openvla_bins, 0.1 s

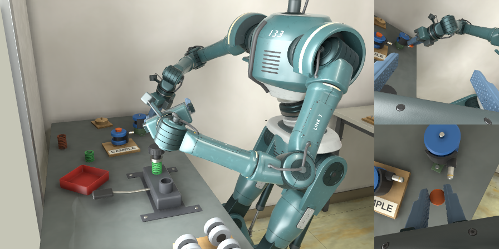R -138 -30 1387, -41 72 56, 57 -28 77, 23. L -53 -39 986, -7 -30 95, 91 -41 -6, 110. Base. Camera 574, 1 -93 -36

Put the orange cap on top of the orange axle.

122 122 134 128 116 123 27 128 128 128 128 128 128 255 128 128 128
